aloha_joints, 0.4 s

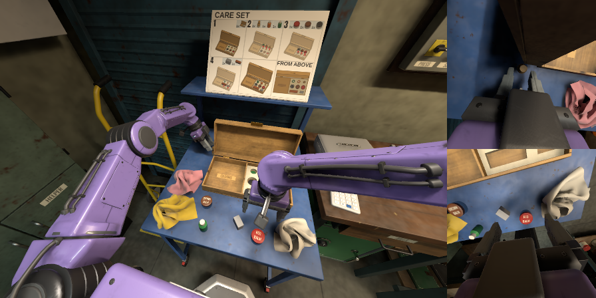R joints 158 4 42 122 -10 -54 70, 356 -37 947, 0 0 -100, 0 -100 0, 94. L joints 108 16 14 42 36 -85 -79, 667 247 879, 2 -50 -87, -100 -3 0, 33. Torso joints 691. Base. Camera 129 23 1411, 69 20 -69, 27 -96 0
[1.876, 0.287, 0.246, 0.726, 0.635, -1.479, -1.373, 0.35, 2.752, 0.072, 0.728, 2.125, -0.180, -0.945, 1.230, 1.00, 0.691, 0.000, 0.000, 0.000]

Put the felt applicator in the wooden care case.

[1.866, 0.270, 0.248, 0.745, 0.629, -1.436, -1.387, 0.35, 2.753, 0.072, 0.728, 2.125, -0.180, -0.945, 1.230, 1.00, 0.691, 0.000, 0.000, 0.000]
